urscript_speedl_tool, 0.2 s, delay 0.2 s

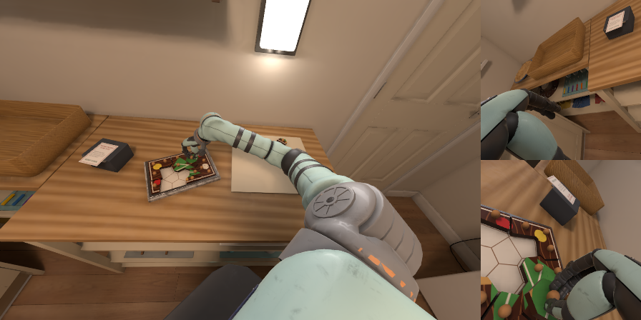R -153 490 454, 0 100 0, -92 0 38, 8, tips 13 30 103, 19 51 105, 6 50 105. L -519 276 -130, 0 100 0, 67 0 -74, 81, tips 13 10 103, 18 -89 104, 3 -90 105. Base. Head -42 42. Camera 578, 7 73 68, 100 -9 0

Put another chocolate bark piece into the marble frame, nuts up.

speedl(in_tool([0.080, 0.037, 0.039, 0.02, 0.02, -0.40]), a=5) # right
rq_move(255) # right
set_thumb([0.000, 0.000, 0.000]) # right
set_index([0.000, 0.000, 0.000]) # right
set_middle([0.000, 0.000, 0.000]) # right
speedl(in_tool([0.000, 0.000, 0.000, 0.00, 0.00, 0.00]), a=5) # left
rq_move(0) # left
set_thumb([0.000, 0.000, 0.000]) # left
set_index([0.000, 0.000, 0.000]) # left
set_middle([0.000, 0.000, 0.000]) # left
set_base([0.000, 0.000, 0.00])
set_head([0.00, 0.00])
